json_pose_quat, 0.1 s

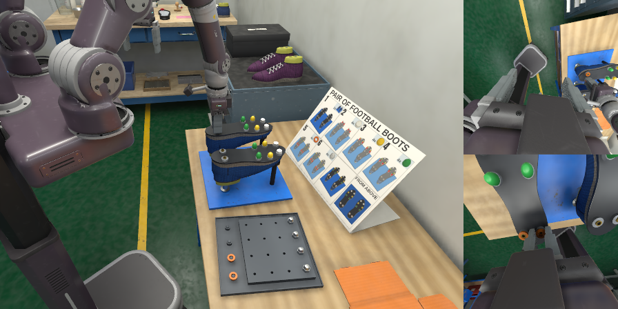R 443 -140 178, 0 0 -100, -57 -82 0, 20. L 371 138 390, 0 0 -100, 57 -82 0, 94. Base. Camera -140 -749 724, 58 53 -62, 69 -72 3
{"right": {"position": [0.443, -0.140, 0.178], "rotation": [0.000, 0.954, -0.301, 0.001], "gripper": 0.020}, "left": {"position": [0.371, 0.138, 0.390], "rotation": [0.000, 0.954, 0.299, 0.000], "gripper": 0.094}, "base": [0.000, 0.000, 0.000]}

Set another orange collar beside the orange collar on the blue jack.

{"right": {"position": [0.443, -0.140, 0.176], "gripper": 0.000}, "left": {"position": [0.370, 0.138, 0.391], "rotation": [0.001, 0.954, 0.300, 0.000]}}
